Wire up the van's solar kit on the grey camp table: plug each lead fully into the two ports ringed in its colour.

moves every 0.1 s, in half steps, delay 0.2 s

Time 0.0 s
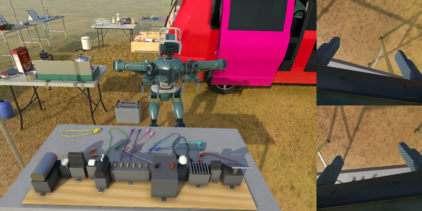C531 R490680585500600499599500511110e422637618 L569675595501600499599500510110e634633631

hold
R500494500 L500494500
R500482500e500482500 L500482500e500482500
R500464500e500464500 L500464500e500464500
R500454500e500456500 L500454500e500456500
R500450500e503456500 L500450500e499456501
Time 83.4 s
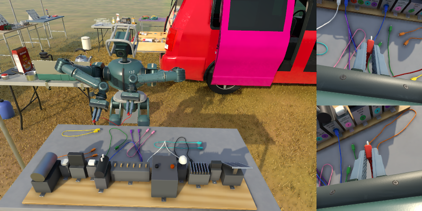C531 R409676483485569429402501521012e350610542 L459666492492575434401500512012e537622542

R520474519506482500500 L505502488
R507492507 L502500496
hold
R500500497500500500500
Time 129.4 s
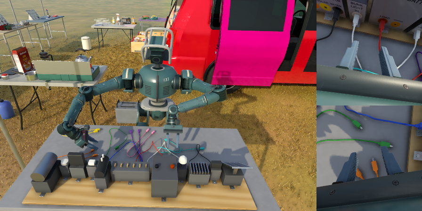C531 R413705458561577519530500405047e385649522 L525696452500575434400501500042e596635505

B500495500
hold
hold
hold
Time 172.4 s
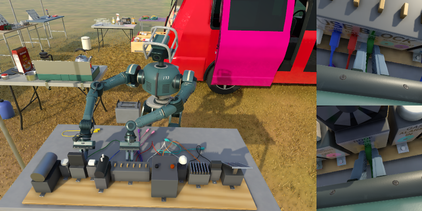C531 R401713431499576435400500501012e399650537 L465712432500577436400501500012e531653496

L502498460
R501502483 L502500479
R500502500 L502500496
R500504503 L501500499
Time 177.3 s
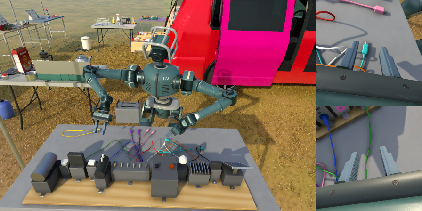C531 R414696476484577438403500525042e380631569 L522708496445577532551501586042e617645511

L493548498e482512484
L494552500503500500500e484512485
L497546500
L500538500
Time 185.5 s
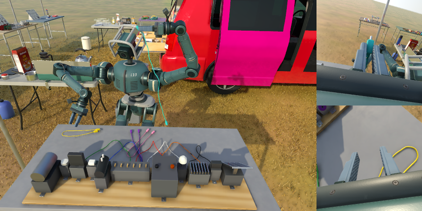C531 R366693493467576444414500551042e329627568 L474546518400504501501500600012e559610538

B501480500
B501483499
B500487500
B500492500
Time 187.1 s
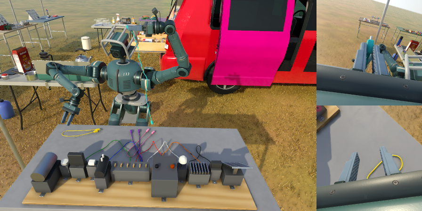C531 R354693496467576444414500550042e315627571 L462546520400504501501500600012e545610541

L443504476500492500500
L420506465500490500500
L410508460500486500500
L403508455500486500500
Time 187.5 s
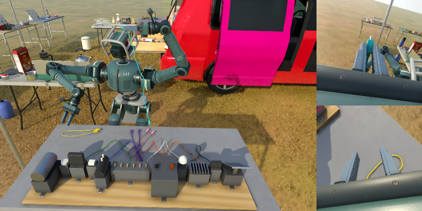C531 R354693496467576444414500550042e315627571 L454546517400504497498500600012e543609540

L400508455500486500500
L400508455500484500500e452464489
L402508457499484501500e448462493
L403506458499486501500
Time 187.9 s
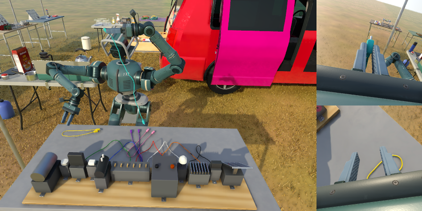C531 R354693496467576444414500551042e315627571 L432548507401505487487500599012e533603535

L403508455501486501500
L400508455500486500500
L402506457500486500500
L402508457500484500500
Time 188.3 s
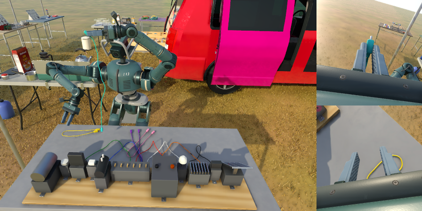C531 R354693496467576444414500551042e315627571 L410550497403504476476500597012e520595533

L403508455500484500500
L403506455499486501500
L404508457499486501500
L413508460501486501500
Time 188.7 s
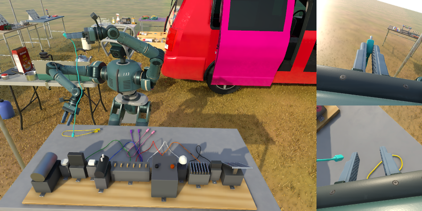C531 R354693496467576444414500551042e315627571 L388551487406505466466501594012e501589532

L422504465501488501500
L435504470500490500500
L449504476500492500500
L471502486
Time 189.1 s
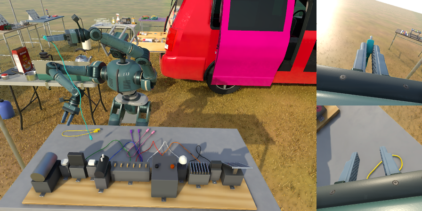C531 R354693496467576444414500551042e315627571 L369553479410504457457500590012e479589532

L492498497499498501500
hold
hold
hold
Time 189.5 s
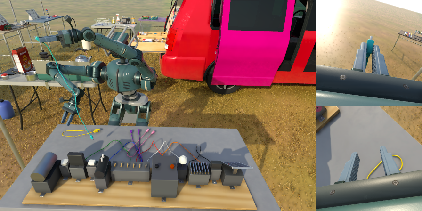C531 R354693496467576444414500550042e315627571 L364553477411504455455500589012e468591533

L513524488505496493500
L531548477508492488500
L550562484508490485500e562476506
L562572500509488481500
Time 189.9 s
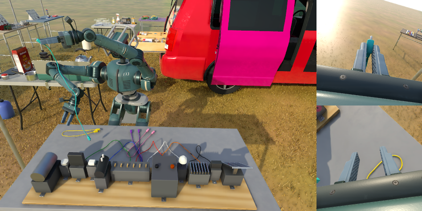C531 R353693496467576444414500550042e315627571 L366557475412508453453500588012e470591533

L570574521514488479500
L573572533514488479500
L575570538514486479500
L576568539515486478500
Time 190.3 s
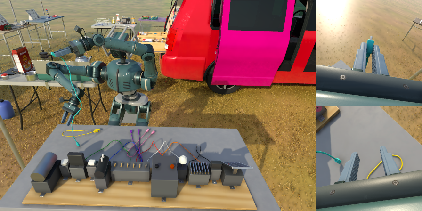C531 R354693496467576444414500550042e315627571 L380572476419523446445500583012e486584537

L576568539517488480500e567494523
R503500500500500500540 L576570536517488480500e569510502
R524502500500504500540 L575570535517486480500e566520492
R548504500500508500540 L573570536515486481500e563526486
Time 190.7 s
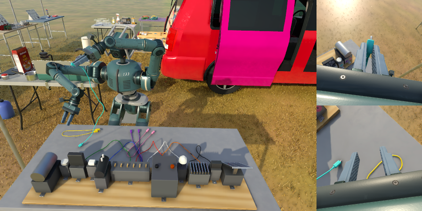C531 R354693496467576444414500550043e315627571 L397587484429540442436500577012e501579546

R565506498500510500534 L576570534516488482500e560532480
R577506498500512500500 L575572532519488483500e555536477
R585506499500514500500 L568580530519486483500e544536477
R587506497500514500500 L559586530519486483500e535530482
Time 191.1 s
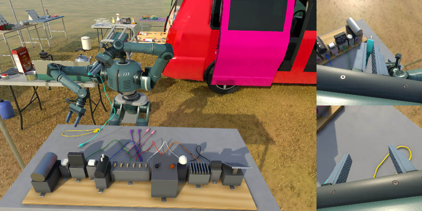C531 R365694496464576446417500556079e321627563 L414603492442556441429500570012e516585544

R582506498500512500500 L547588525518488484500
R575506500500510500500 L537586520516488485500
R567506499500510500500 L529578517516488488500
R555504499500508500500 L521564514515492489500
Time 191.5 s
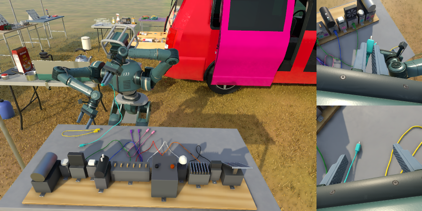C531 R384695496459576450423500564090e337627548 L426622498455570444422500562012e524591541

R533502500 L511538506507496493500
L503512503
R500500500500500500500
hold
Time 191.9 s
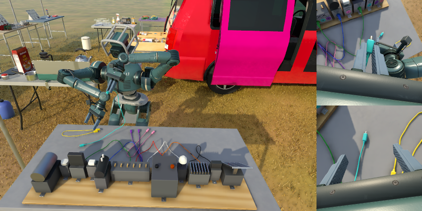C531 R393696496457577452426500567090e348629541 L430633500463577448418500558012e525592540

hold
hold
L500500500
hold
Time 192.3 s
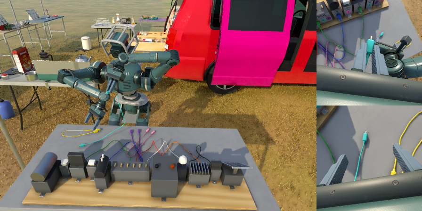C531 R393696496457577452426500567090e348629541 L430633500463577448419500558012e525592540

R493506490500504500460
R483514475500512500460
R475528461500518500460
R470538452500522500460
R470546452500524500460
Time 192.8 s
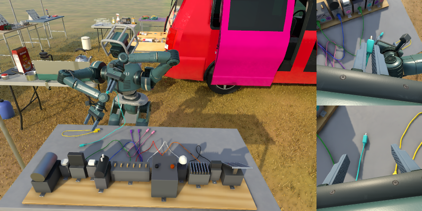C531 R391698493455576454429500570079e349630541 L430633500463577448419500558012e525592540

R474556456500524500466
R480560466500522500500
R487556477500520500500
R492550485499516499500
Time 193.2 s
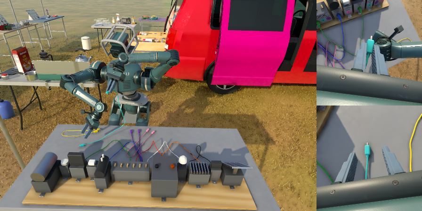C531 R385708482447577463443500582050e353638538 L430633500463577448419500558012e525592540

R498544491499510499500e520526493
R499534496500506500500
R499524499
R500516500
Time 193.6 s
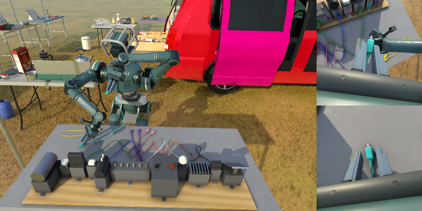C531 R383719479443577470453500588027e358646535 L430633500463577448419500558012e525592540

R500506500
hold
hold
R500504500500498500474
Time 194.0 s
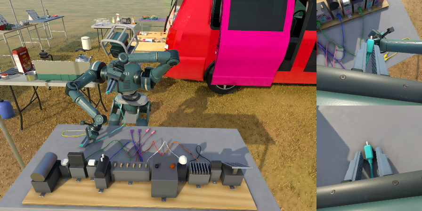C531 R383723478443577471454500589027e359648535 L430633500463577448419500558012e525592540

hold
hold
hold
hold
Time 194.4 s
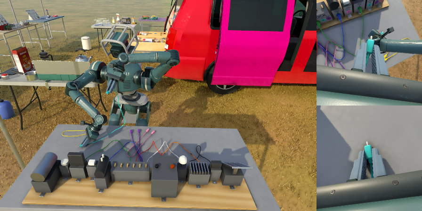C531 R383723478443576469453501588013e359648535 L430633500463577448419500558012e525592540

hold
R498488504 L506508495500498500500
R498462504503496500500 L516524485500494500500
R500432503500488500500 L529538479500490500500
R498414504500482500500 L538546474500488500500e523516501
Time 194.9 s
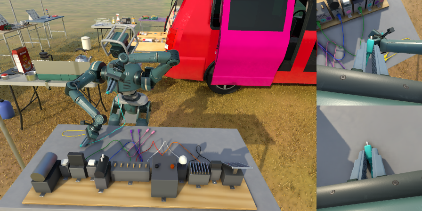C531 R383722478443576470454500589012e359648535 L430634500463577447418500558012e525593539

R498404504500478500500 L544552468500486500500
R500400506500474500500 L549554464500486500500e530536486
R500398506500474500500 L550556460500486500500e532546479
R500398506500474500500 L549556459499484501500
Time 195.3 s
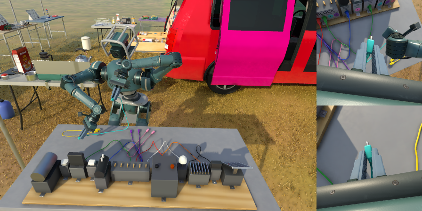C531 R383707479447577464445500583012e352636538 L437642495467577445414500551012e530597539

R501398504499474501500e471440534 L545556457497484500500
R503398506499474501500e476442536 L541558452499484499500
R503400500500474500500 L535560449500484500500e507534478
R503400494500474500500 L531558448500484500500e507544472
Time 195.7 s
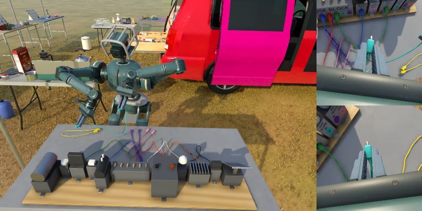C531 R383681480456576452427500568012e344623545 L449656484474576440408500540012e536605535

R504428475500474500500 L527558446499484499500e500540470
R507480445500472500500 L521560446497486500500e493540468
R505532428500472500500 L514562444499486501500e490540468
R502568431499474501500 L511562444500484500500
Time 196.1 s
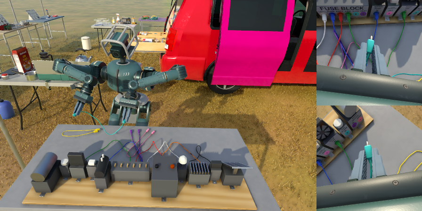C531 R384661478466576444415500552012e340614552 L456669473482576437404500528012e536614530

R499584436497474500500 L508562447499484499500
R497588440497472500500 L506562446497486500500
R497590443497472500500 L503562446499486501500e472542466
R497592446499474499500 L500562449500486500500e469546466
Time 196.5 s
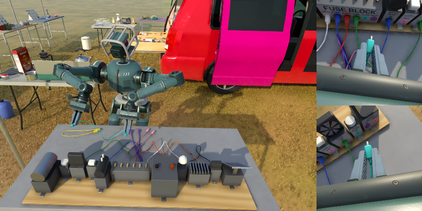C531 R385673464478575438406500534012e340623547 L459682460489575435401500517012e532621522

R498590448500474500500 L498560453500486500500e465534470
R497586449500474500500 L496554457497488500500
R498578456499478499500 L498548464497490500500
R498570464497482500500 L497544470500492500500
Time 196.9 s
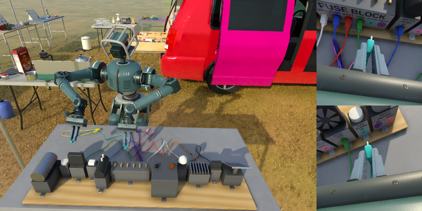C531 R384692451491575434401500514012e340635544 L459696449496575434400500506012e525629515

R499558472497488500500 L498538474
R500548476 L500532482
R501532483 L501522489
R502514493 L500510494
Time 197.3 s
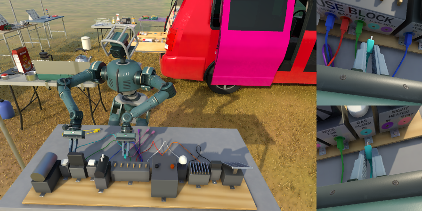C531 R384707443500574433400500500012e343646541 L458706442500575434400500500012e519635511

hold
R499500501
Re501490499
hold
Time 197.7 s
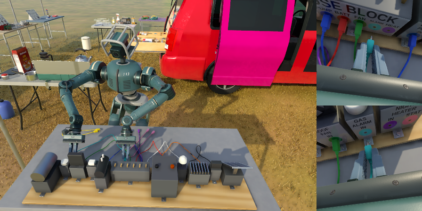C531 R384711441500574433400500500012e346649540 L458709440500575434400500501012e518637510

hold
hold
hold
R502504496 L497504497
R503514489501500501500 L495514491
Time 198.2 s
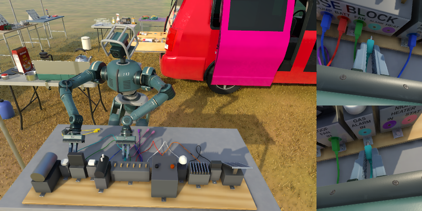C531 R384711441500574433400500500012e346648540 L458709440500575434400500501012e518637510

R504516483 L495516486497500500500
R502510482 L497510481
R501504483 L498504483
R499500487 L499502487
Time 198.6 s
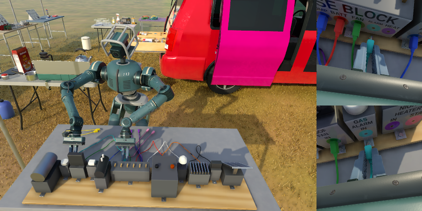C531 R384713438500574433400500500012e349650539 L457712438500574433400500501012e516639509

R501500489 L501500489
R499500487 L499500487
R499500487501500499500 L499500487
R499500487 L499500487
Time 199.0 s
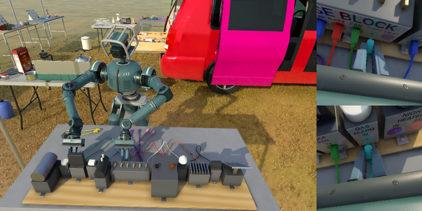C531 R384713435500574433400500500012e352651537 L457712434500574433400500500012e515640509

R499500484 L499500484
R501500480 L501498477
R501502477 L501498475
R501502477 L500500470
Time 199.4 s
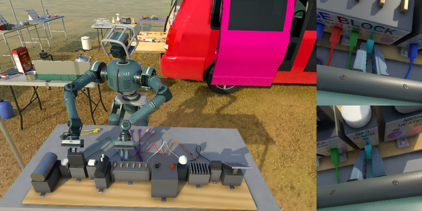C531 R384713433500575434400500501012e355653536 L457712433500575433400500501012e513640508

R501502475 L500500467
R501502475 L502498466
R503502476 L500500465
R501502472 L502500463
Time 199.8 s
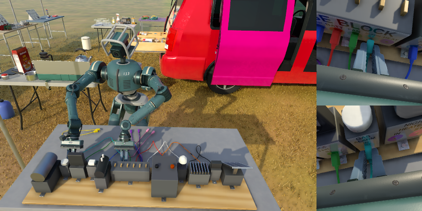C531 R384713432499576435400500501012e358654536 L457712432500576435400500500012e512641508

L500500470
hold
hold
L500500465
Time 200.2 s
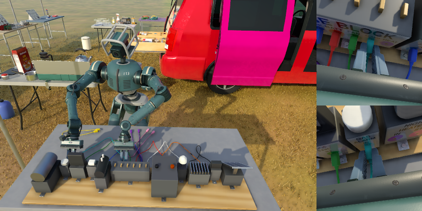C531 R384713432499576435400499500012e359655536 L457712431500576435400500500012e511641508

R501502475
R502504490 L501500480
R501504507 L503502497
R502504511 L501502501
hold
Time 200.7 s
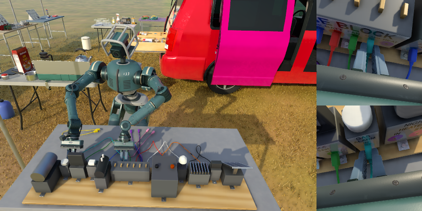C531 R384713432500575434400500500012e357654536 L457712431500575434400500500012e512641508

hold
R500498500500500500500 B500500500
hold
hold
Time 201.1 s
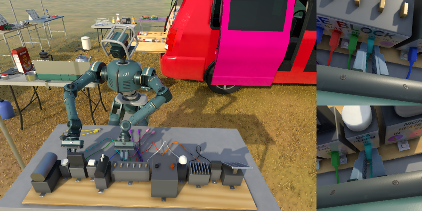C531 R384713432500574433400500500012e355653536 L457712431500574433400500500012e513641508

hold
R500500500
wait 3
R500500500500500500510 L501500499500500500510
R500500500500500500508 L501500499500500500508
